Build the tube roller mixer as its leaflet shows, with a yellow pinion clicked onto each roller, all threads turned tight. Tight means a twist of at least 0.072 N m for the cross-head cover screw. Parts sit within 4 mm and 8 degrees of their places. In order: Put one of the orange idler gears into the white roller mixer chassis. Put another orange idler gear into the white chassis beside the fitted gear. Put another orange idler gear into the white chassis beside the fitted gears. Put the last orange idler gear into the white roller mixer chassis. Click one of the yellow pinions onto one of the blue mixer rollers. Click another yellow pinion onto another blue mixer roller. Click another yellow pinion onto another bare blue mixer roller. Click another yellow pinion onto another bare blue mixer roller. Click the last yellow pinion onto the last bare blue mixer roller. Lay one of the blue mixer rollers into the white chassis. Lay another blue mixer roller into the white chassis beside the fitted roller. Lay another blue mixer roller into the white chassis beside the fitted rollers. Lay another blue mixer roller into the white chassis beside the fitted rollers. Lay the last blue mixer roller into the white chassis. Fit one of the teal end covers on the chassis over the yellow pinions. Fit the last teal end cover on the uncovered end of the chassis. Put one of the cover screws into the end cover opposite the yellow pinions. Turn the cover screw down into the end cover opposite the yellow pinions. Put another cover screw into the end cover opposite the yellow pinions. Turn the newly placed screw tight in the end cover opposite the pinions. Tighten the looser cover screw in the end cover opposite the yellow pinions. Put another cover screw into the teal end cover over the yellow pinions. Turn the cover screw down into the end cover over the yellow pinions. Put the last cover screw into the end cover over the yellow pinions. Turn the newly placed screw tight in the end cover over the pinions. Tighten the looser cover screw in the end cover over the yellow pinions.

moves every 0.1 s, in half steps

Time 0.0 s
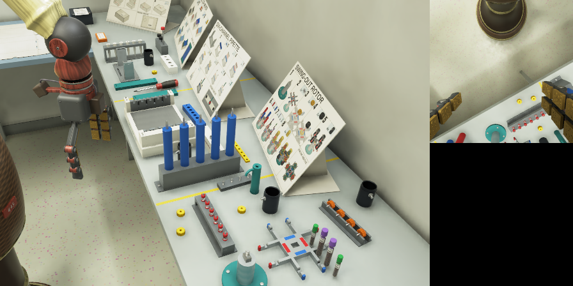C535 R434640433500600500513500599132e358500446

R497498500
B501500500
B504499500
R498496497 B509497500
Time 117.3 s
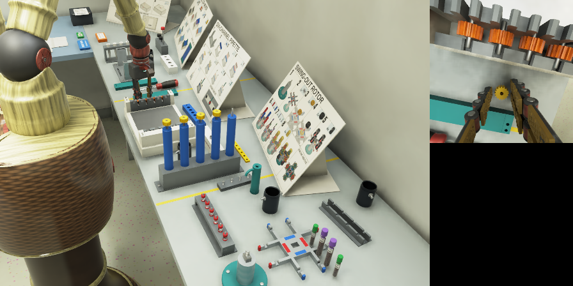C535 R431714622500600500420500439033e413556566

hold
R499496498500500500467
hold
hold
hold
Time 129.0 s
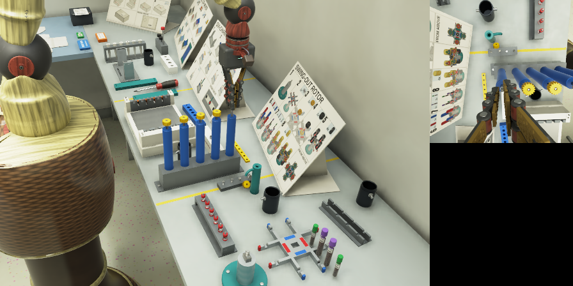C535 R518650519500600500407500462007e440513495

R528482431496488498540
R532524420494484499540
R530568427494482499540
R521600441494482499540
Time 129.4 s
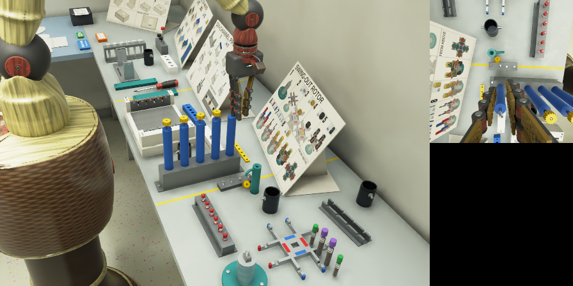C535 R523654505501600497412499453022e445516491

R518606454493484498540
R508602468495490496535
R504592479498492497500
R501576489498496497500
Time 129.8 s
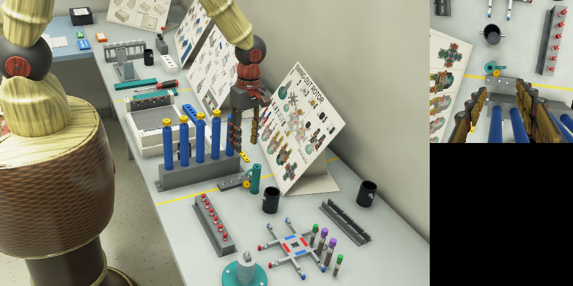C535 R527674498502600494416498446058e456526490

R498560494
R497540500
R498522501
R497510500
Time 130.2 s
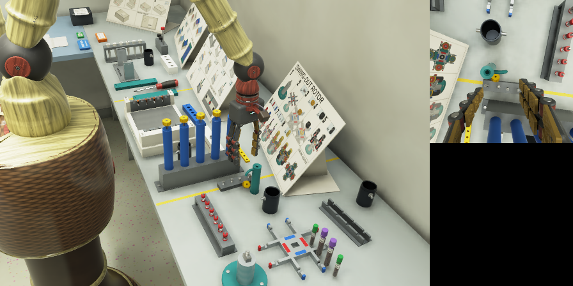C535 R527684497502600493416498445066e461532491

hold
hold
hold
R500512500
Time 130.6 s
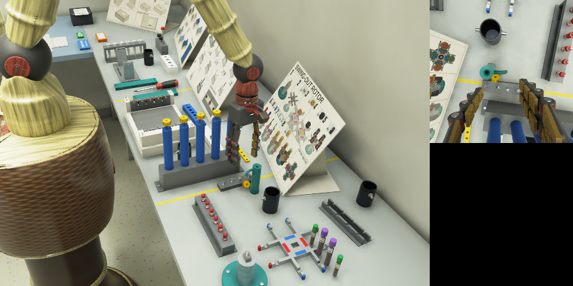C535 R526685497503600493416499445066e461532491

R502530499
R502552496
R501564494
R501570494
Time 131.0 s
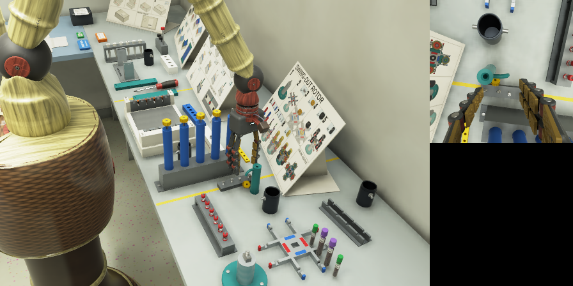C535 R527694497502600493416498445066e466539491

R498568494
R499554496
R498540497
R499528498
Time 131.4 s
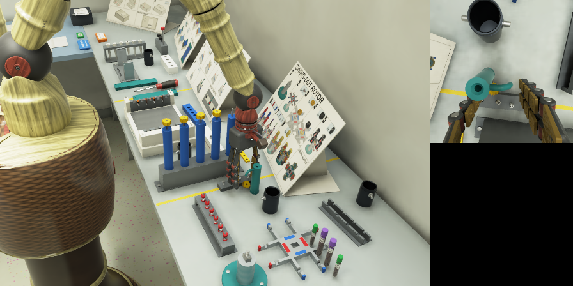C535 R527706496502600493416498445066e471547492

R495522496
R489512496
R484502492
R481496489500498500500
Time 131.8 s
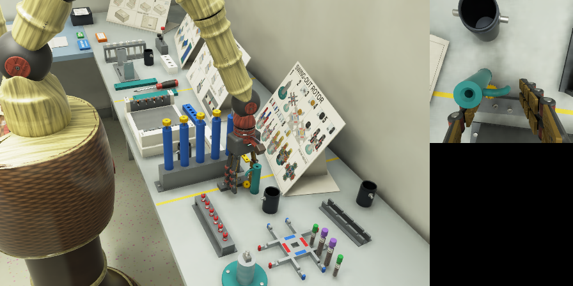C535 R526710495503600493416499445066e472549491

R483496488500496500500
R485498487500494500500
R487500487
R490500490
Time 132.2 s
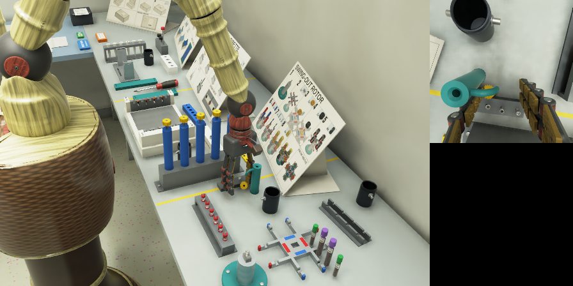C535 R524709493504600494418499443066e471548490

R494500495500498503500
R495502496
hold
hold
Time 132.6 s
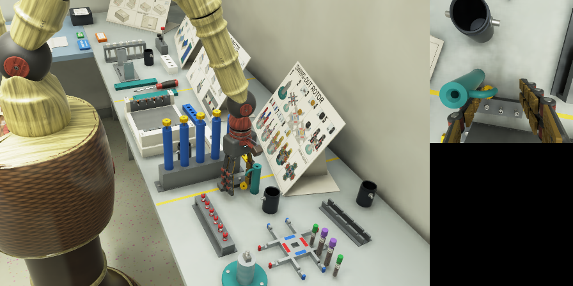C535 R524709492503600494419499442066e471548489

hold
R498498501498502501500
R505496504
R509494506
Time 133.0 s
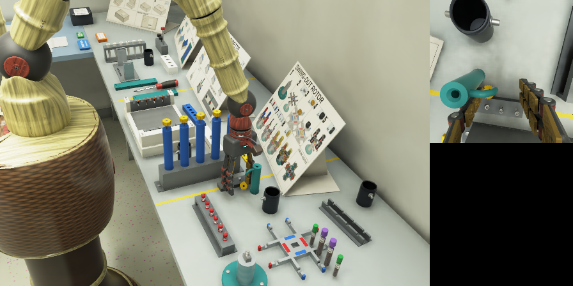C535 R524709493503600494418499442066e471548490

R512494506
R506496505
hold
hold
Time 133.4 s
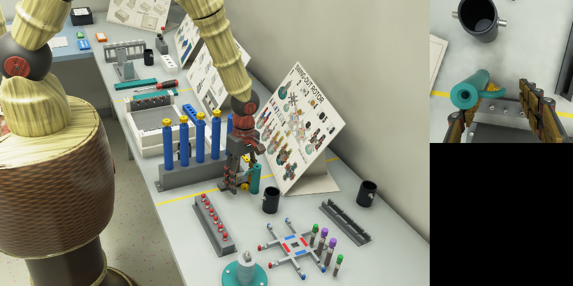C535 R526709494502600494418498442066e472548490

R499494498
hold
hold
R497502500
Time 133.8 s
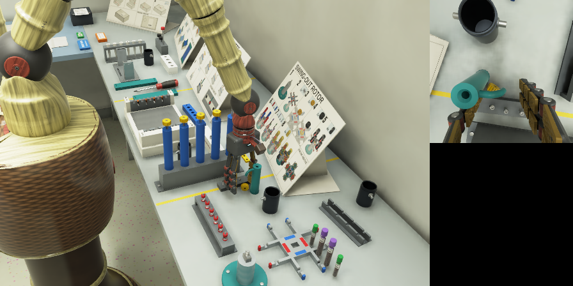C535 R526709494503600494418498442066e472548490

R497508500
R497514500
R499514498
R494510495
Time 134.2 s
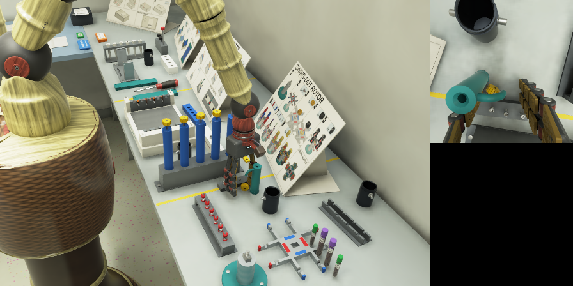C535 R526711494502600494418498442066e473550490

R487506493500498500500
R481502489500496500500
R480500487500494500500
R482498486500494500500
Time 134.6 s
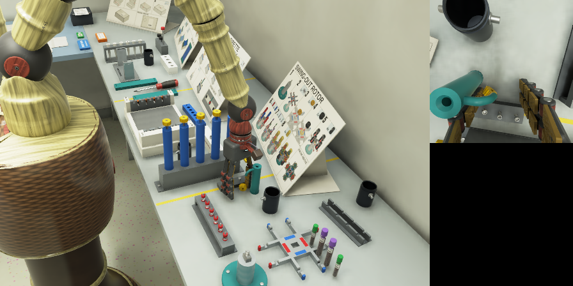C535 R523713492503600494420498441066e473550489

R483496485500492500500
R485496487500492500500
R485496487500492500500
R485496487500492500500
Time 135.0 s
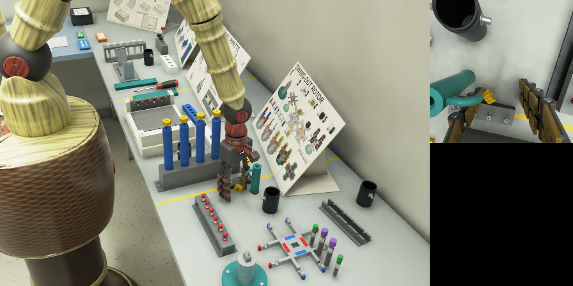C535 R520713489503600494423498436066e472549488

R483496485500492500500
R485496487498494501500
R487498490498496501500
R491498494
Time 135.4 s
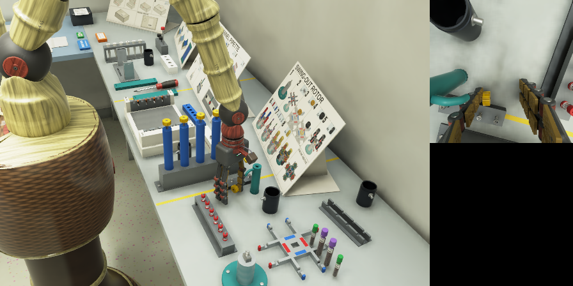C535 R518713486503600493426498433066e471548486

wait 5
R498496501
hold
hold
hold
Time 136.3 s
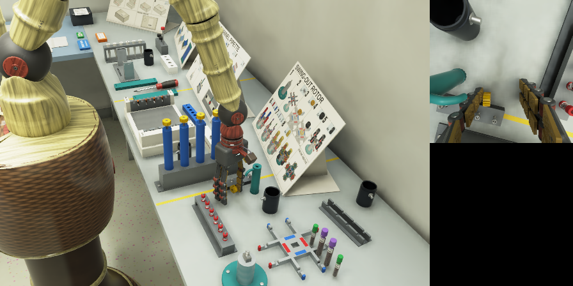C535 R517713486503600493426497433066e471548486

R497490502
R495482506
R491476504
R488480501
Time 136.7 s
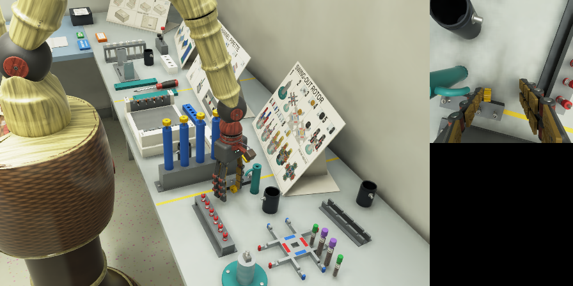C535 R516710487503600493426497433066e470546487

R488486494
R487490490
R487492490
R488492491
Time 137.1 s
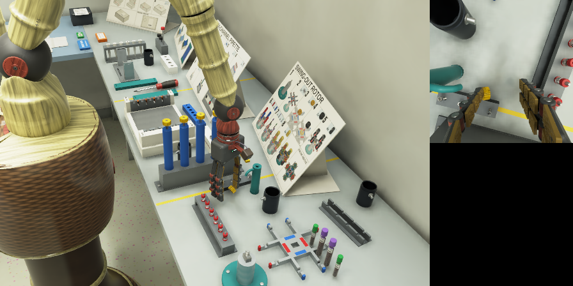C535 R514708485503600493426498433066e468544486

R494494495
hold
hold
hold
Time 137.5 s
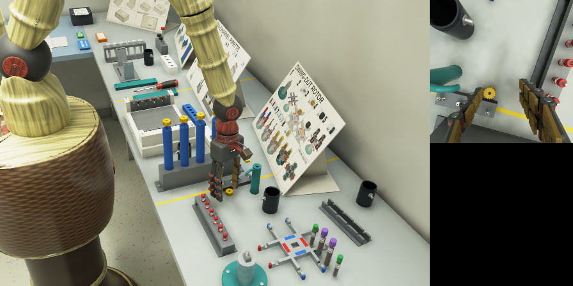C535 R514708485503600493426497433066e468544485

hold
R498500507506506501500
R500504513510512503500
R498514514510514503500
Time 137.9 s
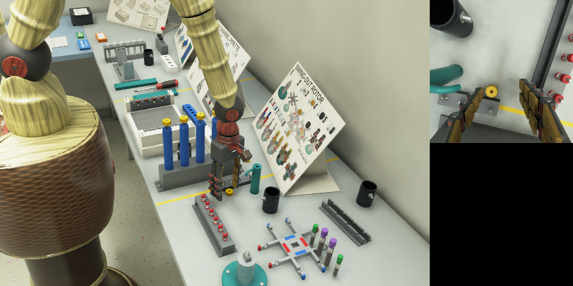C535 R514709487501600497423499437066e469544485

R499520511508512504500
R498520507506508501500
R500516503
hold
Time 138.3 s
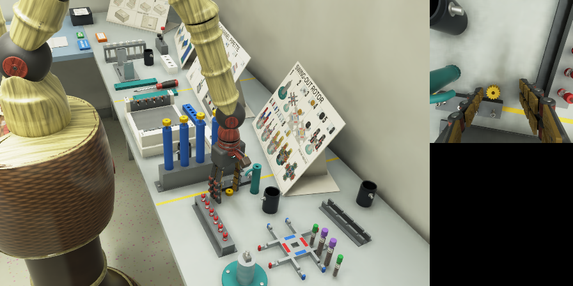C535 R514714488500600500420500440066e471548484

R497500500500500500500
hold
R498498501500500500460
R500498500500500500460
R500496500500500500460
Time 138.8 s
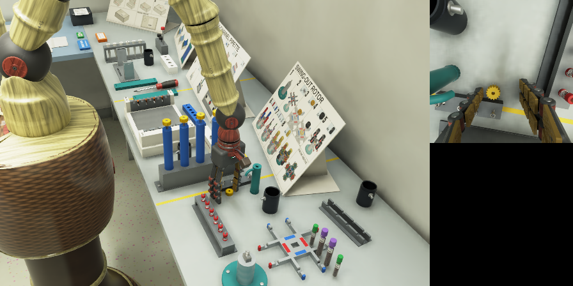C535 R514714488500600500420500440066e472548484

R497496500
R497496500
hold
R497496500500500500460
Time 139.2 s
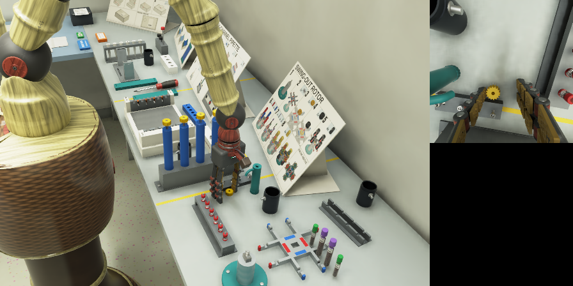C535 R514714488500600500420500440052e472548484

R497498500500500500460
R497498500500500500460
R498498501500500500466
R500496500
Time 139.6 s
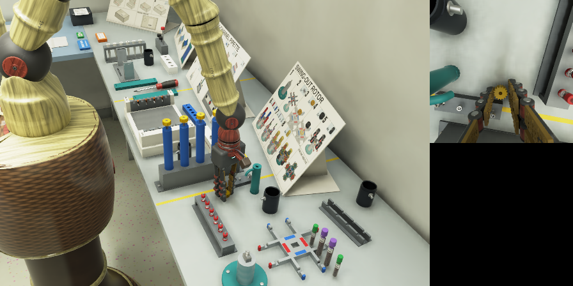C535 R514714488500600500420500440025e472548484

hold
R497496500
hold
hold
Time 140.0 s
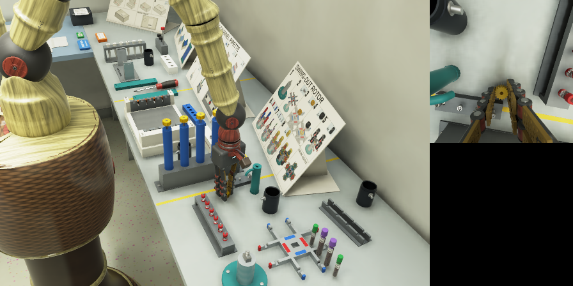C535 R514714488500600500420500440021e472548484

hold
hold
hold
R499482498
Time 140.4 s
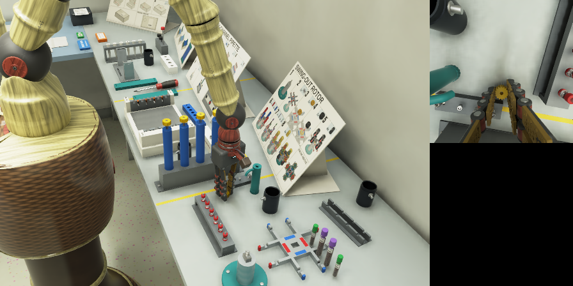C535 R514714488500600500420500440020e472548484

R499464498
R500444500
R497436500
R498432501
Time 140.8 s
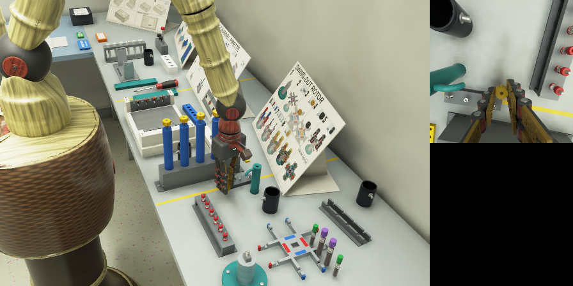C535 R514705488500600500420500440020e467541484

R497434500
R498432501
R497432500
R500432500
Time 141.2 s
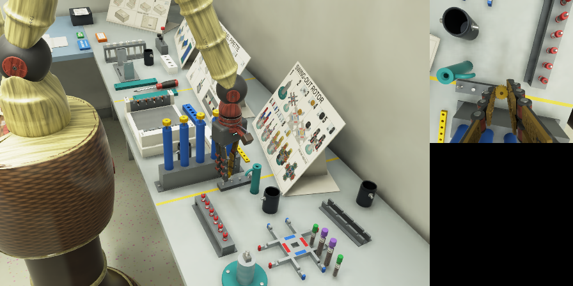C535 R514692488500600500420500440020e460532484

R497432500
R499422506500504500500
R500408513500508500500
R502396529500514500500
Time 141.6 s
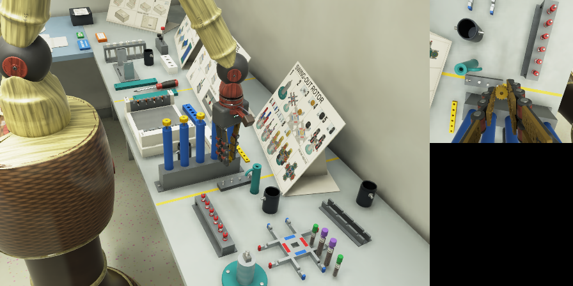C535 R514677489501600500418501443020e452522483

R502386546500516500500
R506386564498518501500
R506392574500516503500
R508414582501516502500
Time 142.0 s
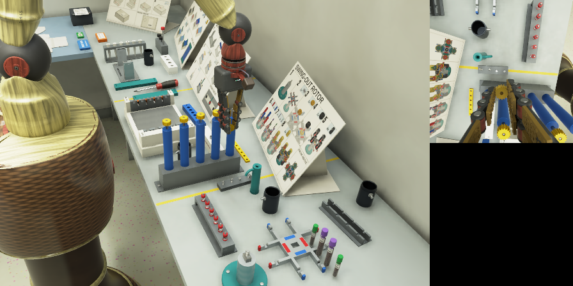C535 R515655500501600499412500452020e441512487

R509438584501516502500
R507466578501514502500
R505484566503510500500
R502496546502506499500
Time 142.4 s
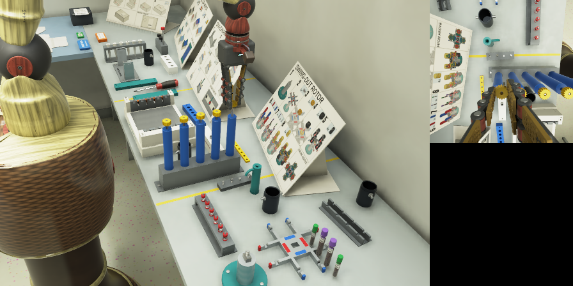C535 R517647516500600499408500461020e439510493

R502496529502504499500
hold
hold
R498498497
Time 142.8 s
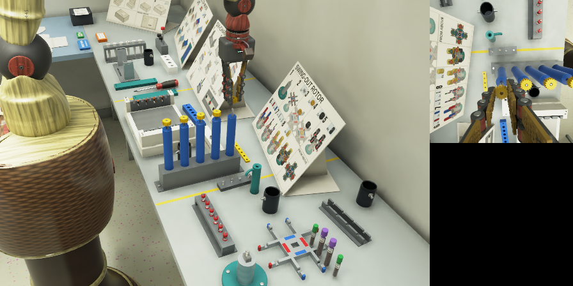C535 R517646520500600500407500462020e439511495

hold
hold
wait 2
R499498496
hold
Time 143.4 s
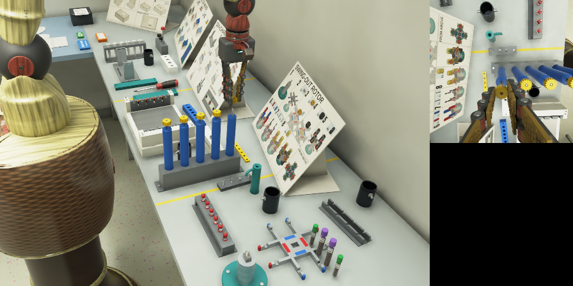C535 R517647520500600500407500462020e439511495

hold
R499496498
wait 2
R499498498
R499502498
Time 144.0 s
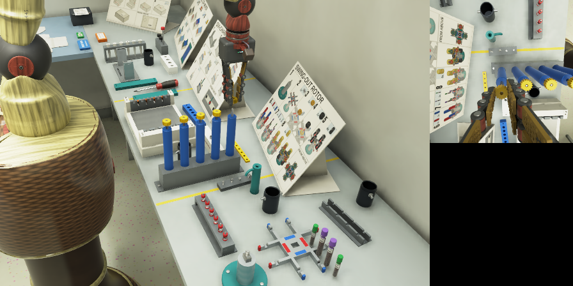C535 R517647519500600500407500462020e439511495

R499506498
R496508498
R497508500
R497508500
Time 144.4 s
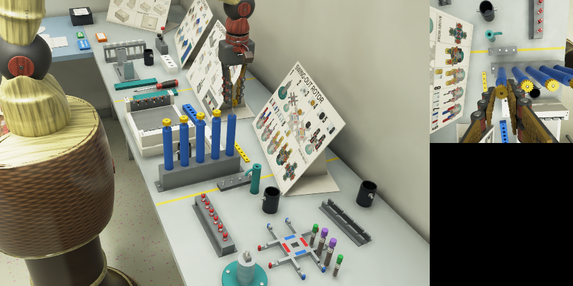C535 R517649520500600500407500462020e440512495

R499508498
R499508498
R498508497
R498508497
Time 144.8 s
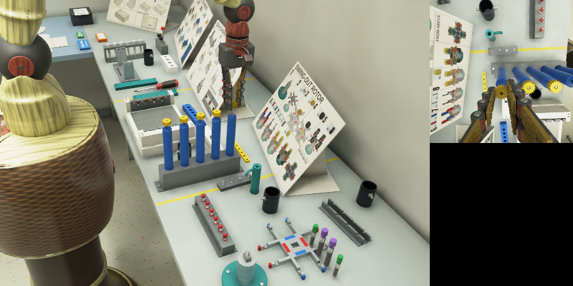C535 R517651520500600500407500462020e441513495

R498508497
R499508498
R499508498
R499508498
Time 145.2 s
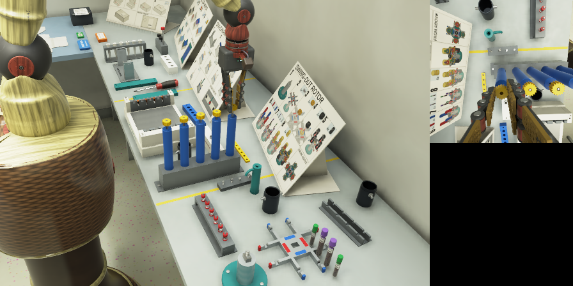C535 R517653520500600500407500462020e442514496

hold
hold
hold
R496502498
R498508497
